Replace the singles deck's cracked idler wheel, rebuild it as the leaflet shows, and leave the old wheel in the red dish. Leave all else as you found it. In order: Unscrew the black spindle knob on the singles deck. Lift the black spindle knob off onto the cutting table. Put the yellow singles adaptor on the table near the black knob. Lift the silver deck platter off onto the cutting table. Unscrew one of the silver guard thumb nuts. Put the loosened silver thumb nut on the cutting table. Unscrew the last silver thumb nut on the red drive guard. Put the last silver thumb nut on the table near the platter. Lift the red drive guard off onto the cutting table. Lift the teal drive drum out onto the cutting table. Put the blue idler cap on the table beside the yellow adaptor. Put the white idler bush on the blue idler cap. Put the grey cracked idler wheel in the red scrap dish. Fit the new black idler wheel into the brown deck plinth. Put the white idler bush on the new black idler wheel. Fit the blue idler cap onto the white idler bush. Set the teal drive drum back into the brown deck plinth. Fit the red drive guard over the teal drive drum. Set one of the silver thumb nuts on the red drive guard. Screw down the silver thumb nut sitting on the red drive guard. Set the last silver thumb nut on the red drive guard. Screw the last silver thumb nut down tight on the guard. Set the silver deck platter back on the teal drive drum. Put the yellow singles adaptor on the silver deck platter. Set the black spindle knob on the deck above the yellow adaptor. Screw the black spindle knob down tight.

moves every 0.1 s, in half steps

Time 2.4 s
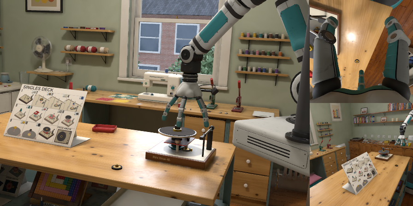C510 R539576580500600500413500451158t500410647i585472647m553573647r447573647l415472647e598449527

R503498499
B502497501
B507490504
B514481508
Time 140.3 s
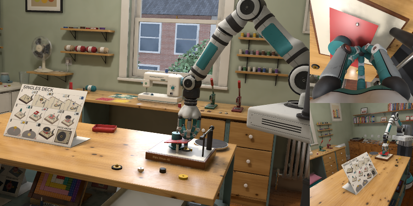C510 R547609642500600500554500416010t500486646i513495646m508511645r492510646l488496646e599465608

R506446499
R505426496m493492494r508491493l514506491
R502412497
R486420496
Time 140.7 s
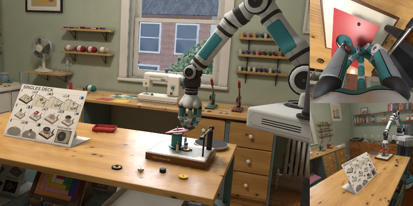C510 R547597642500600500554500416010t500486647i513495646m507510645r492509646l488495647e607458603

R457440496
R423466492
R402484488t500511494i487504493m495491495
R396498486
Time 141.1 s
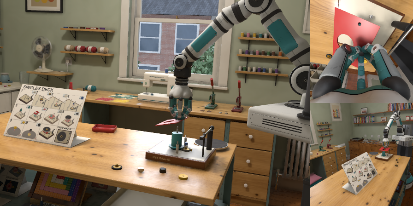C510 R533587640500600500554500416010t500487646i513496646m507510645r492510646l488496646e602460601

R396506486
R397516484
R397524484
R401534487
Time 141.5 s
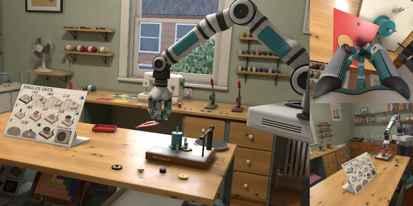C510 R510590636501600500554500416010t500487646i513496646m508510645r492510646l488496646e588472602

R404540489
R410550488
R417560488
R428574488
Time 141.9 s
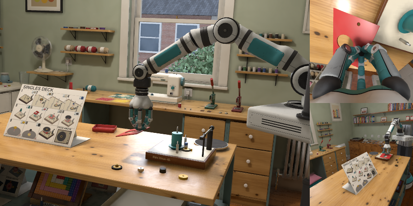C510 R489602634501600500554499416010t500487646i513495646m508510645r492510646l488496646e574492602

R442586493
R466596497r507490493l515504491
R487598498
R498582499
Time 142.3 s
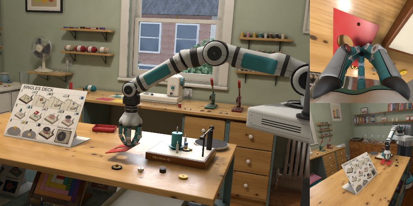C510 R481622632501600500554499416010t500487646i513495646m508510645r492510646l488496646e567513603

R502562501
R504538501
R504522501
hold
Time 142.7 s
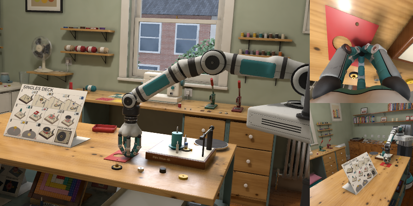C510 R480632632500600500554500416010t500487646i513496646m508511646r492510646l489496646e566521603

Rt500510494i486504492m493489493l513504492
hold
R503496499
Rt500507495i490503494m495492495r505492495l510503494
Rt500503498i496501498m498497498r502497498l503501498
Rt500499500i501500500m500501500r500501500l499500500
Rr500501500
Rt500499500i501500500m501501500r500501500
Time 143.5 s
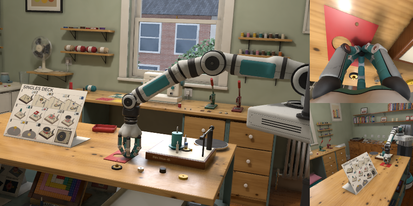C510 R480633632500600500554500416013t500486646i514495647m509513647r492512646l487495646e566521603

Rr499500500l499500500
Rt500497499i502499499m502502499r498502499l497499499
Rt500495500i505498500m503504500r497504500l494498500
hold
Ri503499501m501502501l496499501
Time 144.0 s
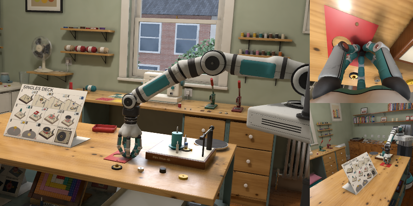C510 R480633632500600500554500416022t500481646i518494646m512516646r489515646l483494646e566521603

hold
hold
R503476499t500496500i503499500m502503500r498503500l496499500
R506452502t500492500i506498500m504506500r496506500l493498500
R519432503500504500500t500490500i509497500m506508500r494509500l490497500
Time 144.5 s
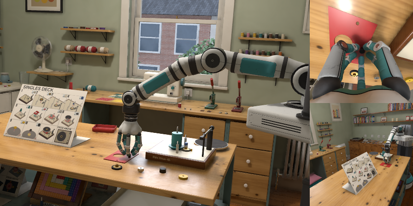C510 R480628632500600500554500416029t500477646i522493647m513518647r487518646l479493646e566517603

R538426508500512500500t500489500i511497500m507509500r493510500l489496500
R556424513500518500500t500489500i512497500m507510500r493510500l488496500
R568428517500522500500t500489500i512496500m507510500r493510500l488496500
R576432519498524499500t500492500
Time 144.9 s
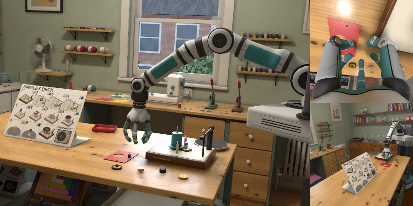C510 R491613635499600500543501410056t500463646i534489647m521529647r479529646l466489646e573496604

R580436520498526499500i505498500
R582440521499526497500r498502500
R583442519501526498500m501501500
R585446521500526500500
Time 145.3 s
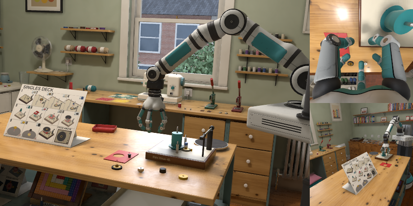C510 R508600640499600500525501403066t500459646i539487647m524533647r476533646l461487646e584478605

R587448522498528499500
R588452523499530497500
R587460522501528498500
R579476519500524500500
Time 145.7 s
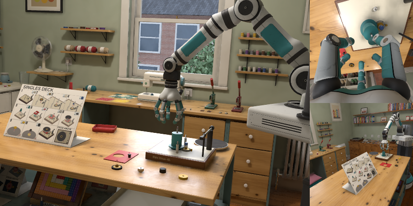C510 R526590645499600501504501400067t500459646i539487647m524534647r475533646l461487646e597465604

R564492516498520499500
R537514510499512497500
R517530504
R506524499
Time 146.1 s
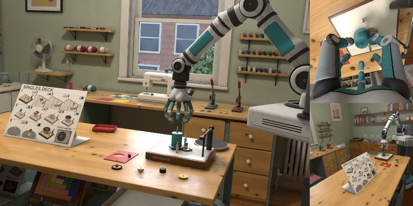C510 R535592647500600500494500400067t500459646i539487647m524534647r475533646l461487646e600463606

hold
hold
hold
R503518499
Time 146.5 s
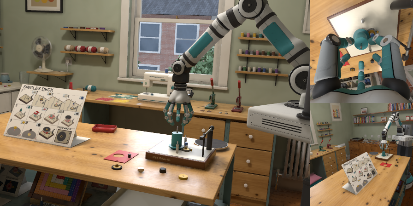C510 R535594647500600500494500400067t500459646i539487647m524534647r475533646l461487646e600464606

R502540501
R502560501
R502568501
R503562499
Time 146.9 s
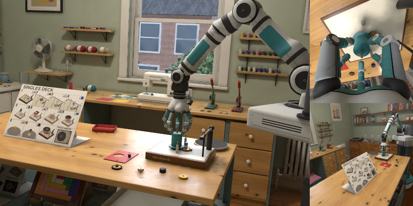C510 R535606647501600500494500400067t500459646i539487647m524534647r475533646l461487646e595470609

R504546498
R504530498
R503518499
R503508499
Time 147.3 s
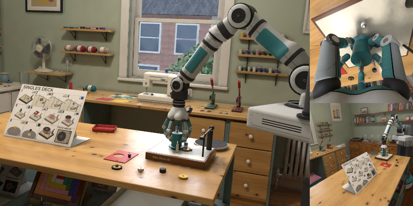C510 R535614647500600500494500400067t500459646i539487647m524534647r475533646l461487646e591474611

hold
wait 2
Rt500503500i496501500m498497500r502498500l503501500
Rt500506500i493502500m496494500r504495500l506502500
Rt500509500i490503500m494491500r506492500l509503500
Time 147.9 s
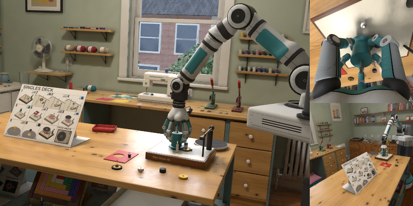C510 R535614647500600500494500400062t500462646i536488647m523532647r477532646l463488646e591474611

Rt500510500i489504500m493490500r507491500l511504500
Rt500504500i495502500m497496500r504495500l504502500
Rt500504500i499501499r503496500l505502500
Rt500503499i493502497m496494497r503496498l505502498
Rt500510496i485505493m490487493r508489494l514504494
Rt500515493i477508489m485480488r513482489l521507489
